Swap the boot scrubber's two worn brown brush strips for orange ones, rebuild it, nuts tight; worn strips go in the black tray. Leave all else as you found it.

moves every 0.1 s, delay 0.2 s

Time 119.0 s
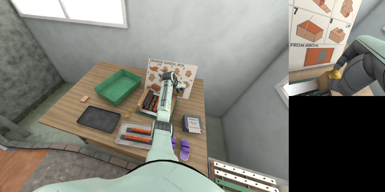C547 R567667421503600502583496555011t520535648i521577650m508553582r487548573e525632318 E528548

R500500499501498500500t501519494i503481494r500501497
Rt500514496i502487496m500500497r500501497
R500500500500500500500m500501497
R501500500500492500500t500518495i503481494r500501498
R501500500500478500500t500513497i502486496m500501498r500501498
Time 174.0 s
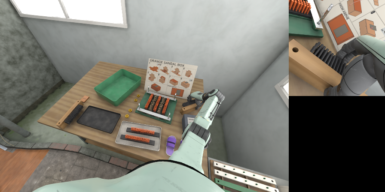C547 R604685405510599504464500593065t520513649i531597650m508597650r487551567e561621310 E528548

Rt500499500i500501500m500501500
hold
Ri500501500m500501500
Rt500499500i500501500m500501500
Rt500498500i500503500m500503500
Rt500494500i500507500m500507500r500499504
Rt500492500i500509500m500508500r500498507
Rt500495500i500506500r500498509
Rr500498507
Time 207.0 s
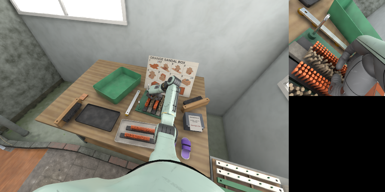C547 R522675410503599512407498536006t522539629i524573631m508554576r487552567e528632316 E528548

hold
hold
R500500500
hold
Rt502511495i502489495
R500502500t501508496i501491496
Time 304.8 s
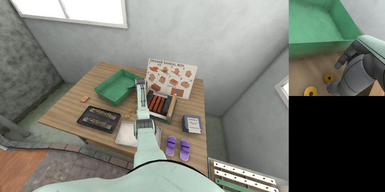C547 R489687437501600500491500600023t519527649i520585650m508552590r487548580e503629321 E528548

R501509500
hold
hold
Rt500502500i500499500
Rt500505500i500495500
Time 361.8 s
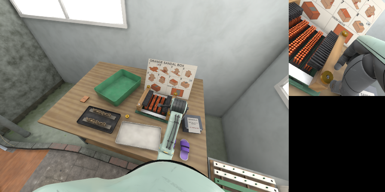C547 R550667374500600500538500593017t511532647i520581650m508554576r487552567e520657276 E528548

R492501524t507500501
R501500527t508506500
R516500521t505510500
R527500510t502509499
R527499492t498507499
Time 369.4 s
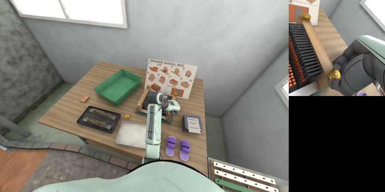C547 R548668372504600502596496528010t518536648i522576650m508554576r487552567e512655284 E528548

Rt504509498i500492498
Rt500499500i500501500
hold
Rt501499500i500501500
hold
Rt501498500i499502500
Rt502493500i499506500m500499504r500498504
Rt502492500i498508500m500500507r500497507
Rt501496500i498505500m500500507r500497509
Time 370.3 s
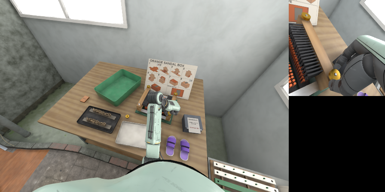C547 R548668372504600501596496528015t517533648i522580650m508554576r487552567e512655284 E528548

R500500500500497500500t501500500i499500500m499500507r500498508
R501500500499482500500m499499506
R501500499499467500500i500498500r500500503
R501499499500461501500m500499503r500500502
R500499499501460501500m500500502
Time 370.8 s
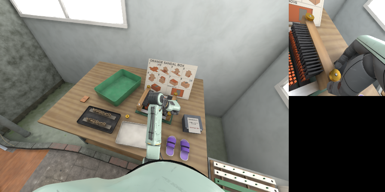C547 R548668372503600501589497545021t519528648i520585650m508553587r487548578e514656279 E528548

R500500500501461500500
R500501500501463500500
R501500500501463501500
R501500499500463501500
R501500500500462501500
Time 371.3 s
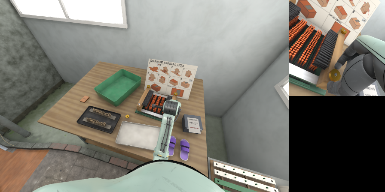C547 R548668372502600503542497591021t519528648i520584650m508552589r487548580e517658272 E528548

R501500500500461501500
R501500500500460501500
R501500500500462501500
R501499500501476501500
R500499500500491501500
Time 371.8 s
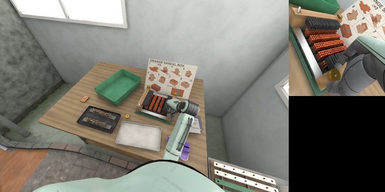C547 R548668372499600503463497593021t519528648i520584650m508552589r487548580e529654280 E528548

hold
hold
hold
hold
Rt500502500i500496500
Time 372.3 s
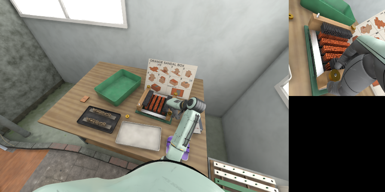C547 R548668372498600503450496586021t519528648i520584650m508552589r487548580e531653282 E528548

R500500500t500504500i500494500
hold
Rt500503500i501494500
Rt500503500i501494500
Rt500503500i501494500
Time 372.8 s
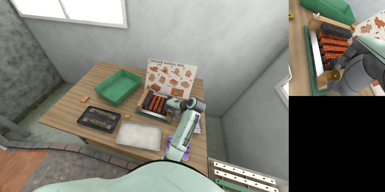C547 R548668372498600503450496587015t519532648i520579650m508552589r487548580e531653282 E528548

Rt500504500i500499499
Rt500506499i501491498
Rt502519495i503479493m500500497r500500497
Rt503530489i506467487m500500496r500500496
R500500500500503500500t504533487i507465484
R500500499500509500500t504534487i507464484m500500496r500500496
R500500499500515499500m500500496
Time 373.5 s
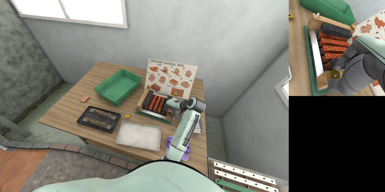C547 R548668372498600503450496587010t520535648i521575650m508553587r487548577e531653282 E528548

R501499500500520499500r500500497
R501500500500525500500m500500496r500501497
R501500500500530500500
R503499499501526499500t512534487m500500496r500501497
R504499499501514499500
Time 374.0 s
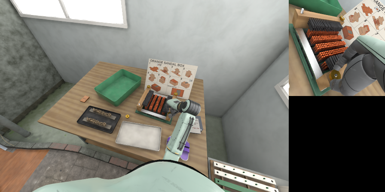C547 R548668372499600503479497598009t513535648i522574650m508553582r487548572e526656277 E528548

Rt518534488i505466485m500500497r500501497
R504499499
Rt520534487m500501498r500501498
Rt511518496i502482494m500501500r500501500
Rt499500500i500499500m500500501r500499501
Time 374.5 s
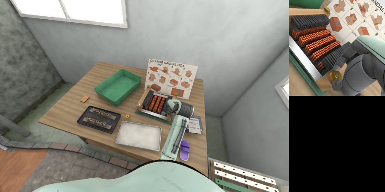C547 R547668372500600504501496600009t509536647i523574650m508554576r487550568e522658273 E528548

Rt500499500i500501500
Rr500499501
R503500500t500499499i499500499
R502500500t500499500i499499499
Rt501495500i499503499m500500501r500500501
Rt505493501i497507499m500499506r500499505
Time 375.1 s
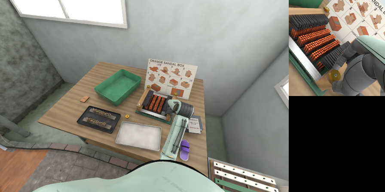C547 R548668372500600504502496600012t509534647i523577651m508553577r487550569e522658273 E528548

Rt508493501i497510499m500500507r500499507
Rt508496501i497507500m500500507r500499507
Ri499502501m500500506r500500506
Rt503500500m500499504
Rt502500500i500498500m500500503
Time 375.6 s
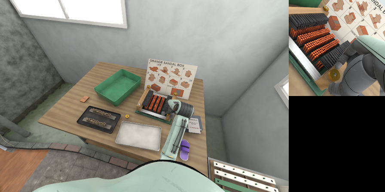C547 R548668372500600504502496600024t516527648i520587649m508553584r487548576e522658273 E528548

Rm500500502r500500501
R499493500
R499481500
R488478502
R470484504499499500500
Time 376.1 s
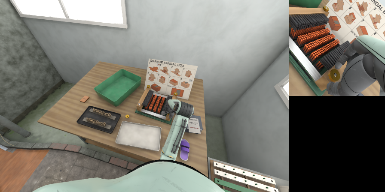C547 R548667372500600504502496600024t519526648i520586650m508552589r487548579e522657274 E528548

R453493506499498500500
R443500507499497500500
R440505507499497500500
R440506507499497501500
R440506507499497501500
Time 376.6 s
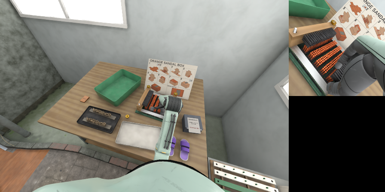C547 R526661375501600502499498600024t519526648i520586650m508552589r487548580e515657277 E528548

R440505508
R439505508500498500500
R439505508500497500500
R442509507499497501500
R445516507499497501500
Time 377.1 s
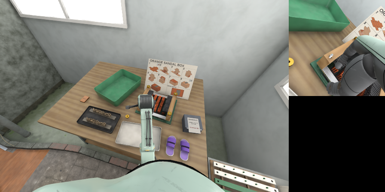C547 R495663378501600501495499600024t519526648i520586650m508552589r487548580e507657278 E528548

R455526506500498501500
R471538503
R486540501500499501500
R496532500
R501520500
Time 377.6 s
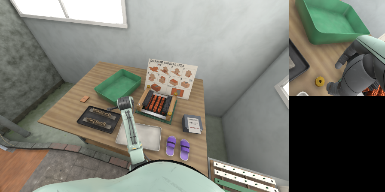C547 R468678381501600499491501600024t519526648i520586650m508552589r487548580e500657277 E528548

R502509500
hold
hold
hold
hold
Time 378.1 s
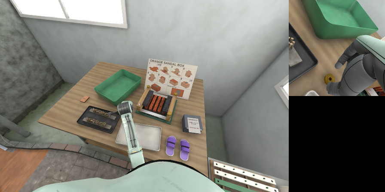C547 R468685381500600500491500600024t519526648i520586650m508552589r487548580e500657275 E528548

R500499500
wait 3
R501508499
R502516498
R502518498501500500500
R501515500
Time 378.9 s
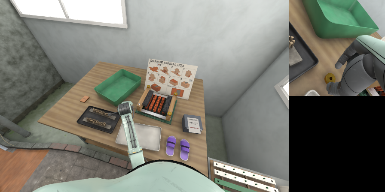C547 R468687381500600499491501600024t519526648i520586650m508552589r487548580e500657275 E528548

R500510500
R500503500
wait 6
Rt500503500i500497500
Rt500504500i500495500
hold
Rt500504500i501495500
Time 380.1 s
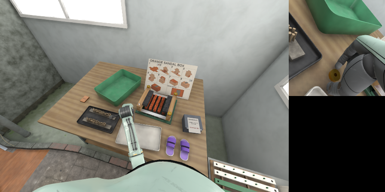C547 R468692381500600501491499600022t519528648i520585650m508552589r487548580e501658272 E528548

R500501499t500503500i501495500
Rt500503500i501495500
Rt500503500i500494500
R500501500t500503500i500494500
Rt500503500i501494500
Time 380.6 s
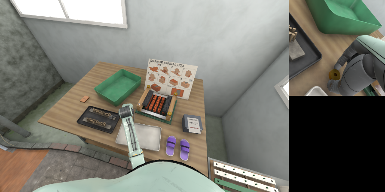C547 R468692381500600501491499600014t519533648i521579650m508552589r487548580e501658272 E528548

Rt500502500i501496499
Rt501508498i502491497m500500498r500500498
Rt501514496i502486495m500500496r500500496
Rt501515495i502485495
Rt501515496i502485496m500500496r500500496
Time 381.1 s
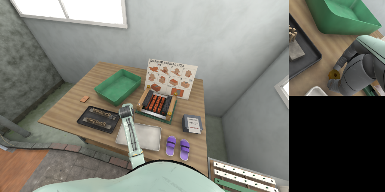C547 R468692381500600501491499600012t519533649i521577650m508552589r487548579e501658272 E528548

Rm500500496r500500497
Rm500500496r500500497
Rm500500496r500501497
R500495500
R500485500t502515496m500500496r500501497
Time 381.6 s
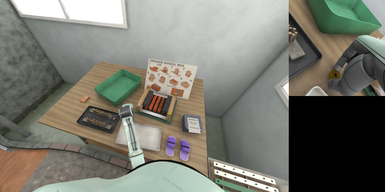C547 R468692381500600501491499600010t519535648i521576650m508552582r487549573e501658272 E528548

R500469501
R501456501500499500500m500501497r500501497
R506450503500494500500
R514450507499486500500
R522459511499479500500m500501499r500501499
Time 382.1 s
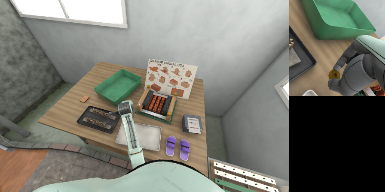C547 R468680381500600501490499600011t519535648i521576650m508553577r487550569e500657275 E528548

R528472514500474500500
R531483515500470500500
R532490516499469500500
R533494516499469500500
R533496516500469500500
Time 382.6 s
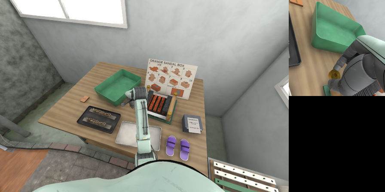C547 R482661388500600501445499584011t519535648i521576650m508554576r487551568e508650295 E528548

R527498513500475500500
R517502508500484500500
R508504504500492500500
R502502501
hold
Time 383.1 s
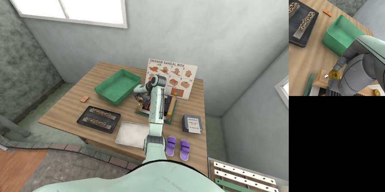C547 R496660394500600500414500552011t519535648i521576650m508554576r487551568e516642307 E528548

hold
hold
R496503499
R491506498
R490506498
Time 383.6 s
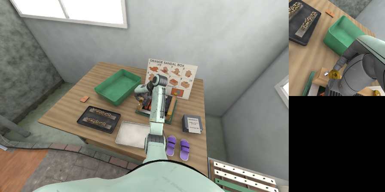C547 R495661394500600500414500551011t519535648i521576650m508554576r487551568e516642306 E528548

R492505499t503515496
R496503499
R499502500
R500503500
R500505500
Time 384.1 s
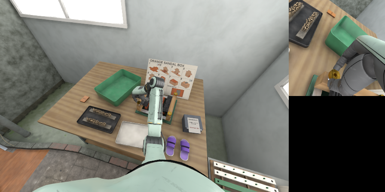C547 R492664394500600500414500551011t520535648i521576650m508554576r487551568e515643305 E528548

R500507500
R500507500
R500505500
hold
R500500499
